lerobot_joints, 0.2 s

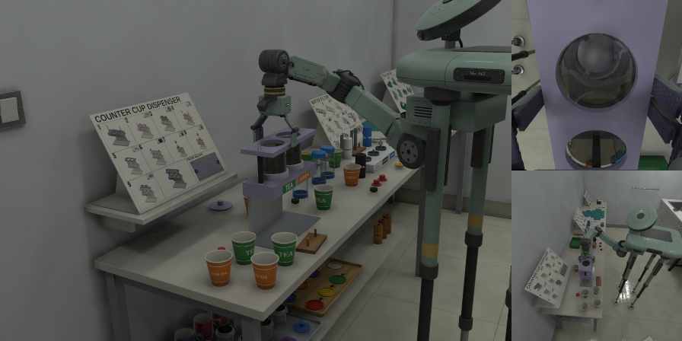R joints 11 115 -67 99 -61 105 -7, 532 318 298, 0 2 -100, 97 26 0, 110. Torso joints 606. Base. Camera -552 1386 682, 71 -64 -29, -68 -73 -4
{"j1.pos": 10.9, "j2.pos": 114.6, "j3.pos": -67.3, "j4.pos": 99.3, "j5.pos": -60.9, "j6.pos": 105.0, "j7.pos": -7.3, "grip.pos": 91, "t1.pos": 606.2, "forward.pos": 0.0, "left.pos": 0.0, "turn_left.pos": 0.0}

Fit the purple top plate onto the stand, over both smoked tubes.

{"j1.pos": 10.8, "j2.pos": 114.4, "j3.pos": -67.8, "j4.pos": 99.1, "j5.pos": -61.0, "j6.pos": 105.3, "j7.pos": -7.6, "grip.pos": 75, "t1.pos": 606.0, "forward.pos": -0.2, "left.pos": 0.1, "turn_left.pos": 0.0}
